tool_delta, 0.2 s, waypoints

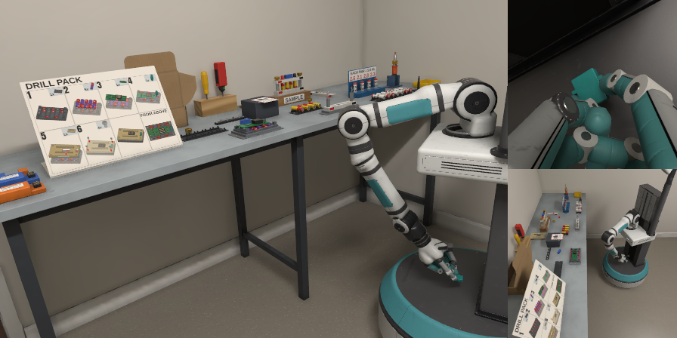R 634 873 1163, 60 74 -29, -68 67 31, 15, tips 0 13 131, 19 -2 150, -14 -18 86, 9 -7 109, -18 -3 150. Base. Camera 1183, -3 34 94, 100 8 0

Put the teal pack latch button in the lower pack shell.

R497507481504503504511t500513484i489501496m502500507r500494491l510500495
